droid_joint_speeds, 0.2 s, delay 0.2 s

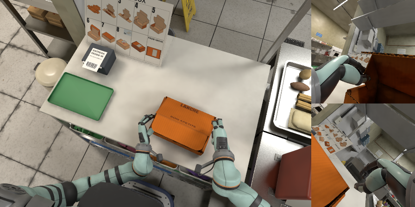R joints 29 68 -50 132 7 -58 95, 459 -191 193, 56 17 -81, 78 23 58, 22, tips 13 22 104, 18 57 105, 3 56 105. L joints 6 2 -48 88 -73 -75 173, 450 33 103, 93 -28 -22, -36 -78 -51, 0, tips 15 -32 105, 18 -47 107, 3 -42 104. Torso joints 355. Base. Camera 182 -89 978, 35 15 -93, 36 -93 -2

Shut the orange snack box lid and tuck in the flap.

[0.09, -0.01, -0.02, 0.01, 0.19, -0.12, -0.02, 0.72, 0.000, 0.000, 0.000, 0.000, 0.000, 0.000, 0.000, 0.000, 0.000, 0.00, -0.01, 0.00, -0.01, -0.01, -0.01, 0.01, 1.00, 0.000, 0.000, 0.000, 0.000, 0.000, 0.000, 0.000, 0.000, 0.000, 0.001, 0.000, 0.000, 0.00]
